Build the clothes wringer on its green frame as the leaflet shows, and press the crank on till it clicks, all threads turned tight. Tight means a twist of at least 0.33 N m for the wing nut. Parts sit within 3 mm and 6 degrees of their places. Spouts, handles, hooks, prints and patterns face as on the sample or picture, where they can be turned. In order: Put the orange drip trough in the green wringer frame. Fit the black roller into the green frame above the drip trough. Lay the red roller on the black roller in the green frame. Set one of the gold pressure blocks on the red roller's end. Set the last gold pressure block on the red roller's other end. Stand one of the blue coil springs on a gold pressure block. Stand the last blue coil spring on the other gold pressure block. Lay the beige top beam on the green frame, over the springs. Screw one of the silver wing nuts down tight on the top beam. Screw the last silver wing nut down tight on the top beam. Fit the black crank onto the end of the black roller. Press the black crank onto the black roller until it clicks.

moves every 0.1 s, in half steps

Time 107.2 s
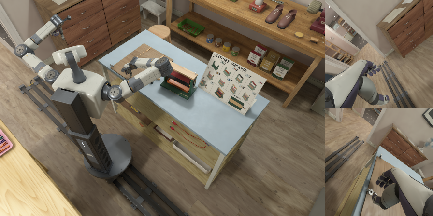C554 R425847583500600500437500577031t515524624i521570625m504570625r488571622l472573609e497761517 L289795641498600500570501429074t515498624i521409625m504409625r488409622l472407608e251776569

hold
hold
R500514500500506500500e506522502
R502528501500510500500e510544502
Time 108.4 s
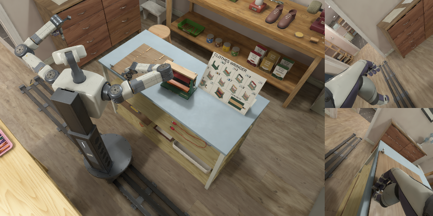C554 R425858584500600500441500581013t515532624i521560625m504559625r487557622l472560609e499775518 L289795641498600500570501429074t515498624i521409625m504409625r488409622l472407608e251775569

Rt501515495i499491497m500496498
Rt501509498i499495499m500497499r500498500l500498500
hold
hold
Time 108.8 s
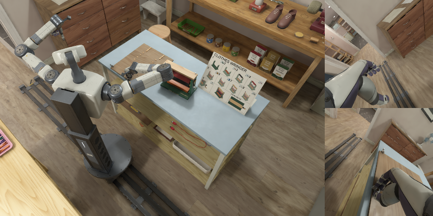C554 R425858584500600500441500581011t516533623i520559625m504559625r487556622l472558609e499775518 L289795641498600500570501429074t515498624i521409625m504409625r488409622l472407608e251775569

Rt500509498i500493498m500496499r500498499l500498500
R500494500r500498499l500498500
R500482500
R506460500t500511497
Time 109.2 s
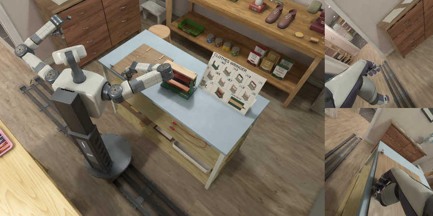C554 R425856584500600500441500581010t516533624i521558625m504558625r487555622l472556609e499774518 L289795641498600500570501429074t515498624i521409625m504409625r488409622l472407608e251775569

R515438500500502500500
R537422497500504500500
R568418492500506500500
R592418489500506500500
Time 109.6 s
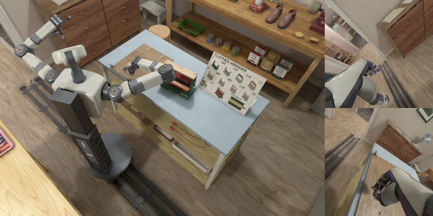C554 R432843583500600500443500582010t516533624i521559625m503558625r487555622l472555609e502768509 L289795641498600500570501429074t515498624i521409625m504409625r488409622l472407608e251775569

R607420490500508500500e523490402
R609424491500508500500
R609426489498508499500t500513496i500492498m501496498
R608426488498508499500t500514495i500492497
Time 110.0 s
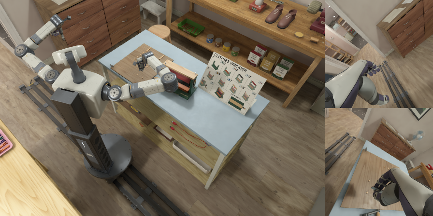C554 R453828581500600500447500585010t516533624i521559625m504558625r487555622l472555609e506768490 L289795641498600500570501429074t515498624i521409625m504409625r488409622l472407608e251776569

R609424489498508499500
R611426490500508500500t499513496
R611426490500508500500e501504460
R609428489500508500500t500515495i499491497m500495498
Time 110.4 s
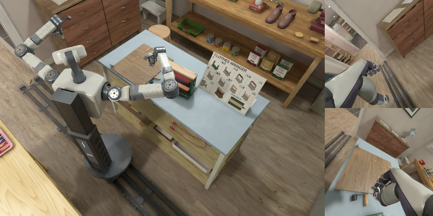C554 R477812579500600500453499588010t515533624i522558625m504558625r487556622l472555609e507771480 L289795641498600500570501429074t515498624i521409625m504409625r488409622l472407608e251775569

R607430490498508499500
R600438492498508499500
R589450492498508499500i499492497
R569470495
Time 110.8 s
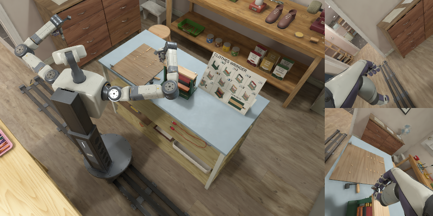C554 R496801577499600500457500590010t515534624i521558625m504558625r487556622l472555609e507770477 L289795641498600500570501429074t515498624i521409625m504409625r488409622l472407608e251775569

R545492496501504498500t500509497i499495498m500497499
R522506498
R509506499
Rt500510497i500494498
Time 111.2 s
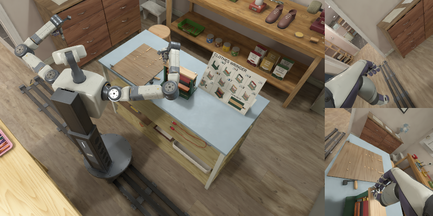C554 R500801577500600500458500591010t515533624i521558625m504558625r487556622l472555609e507771477 L289795641498600500570501429074t515498624i521409625m504409625r488409622l472407608e251775569

R500500500
hold
R500502500
R499508502497500501500
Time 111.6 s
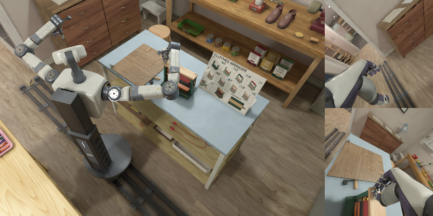C554 R500801577500600500458500591010t515533624i521558625m504558625r487556622l472555609e507771477 L289795641498600500570501429074t515498624i521409625m504409625r488409622l472407608e251775569

R497514501495500502500
R497516501
R498516499497500501500
R500512500
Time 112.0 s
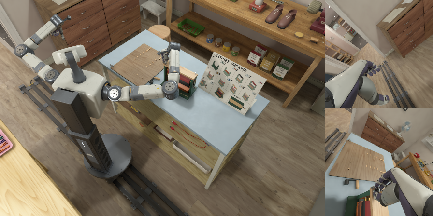C554 R500804577499600497458502591010t515533624i521558625m504558625r487556622l472555609e507771477 L289795641498600500570501429074t515498624i521409625m504409625r488409622l472407608e251775569

R500510500
hold
hold
hold
R500506500
